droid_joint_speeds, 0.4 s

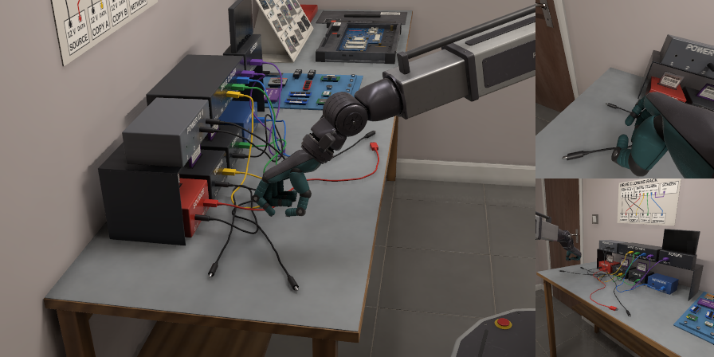R joints -41 78 112 -2 -36 43, 571 498 94, -10 41 -90, 99 15 -4, 4, tips 17 31 104, 18 65 105, 7 36 87, -8 31 78, -19 32 70. Torso joints 697. Base. Camera 94 1558 777, 38 -80 -46, -91 -41 -4

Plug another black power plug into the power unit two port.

[0.00, -0.07, 0.043, 0.76, -0.04, -1.20, 0.95, 0.000, 0.000, 0.000, 0.000, 0.000, 0.000, 0.000, 0.000, 0.000, 0.000, 0.000, 0.000, 0.000, 0.000, 0.000, 0.000, 0.000, 0.000, 0.000]
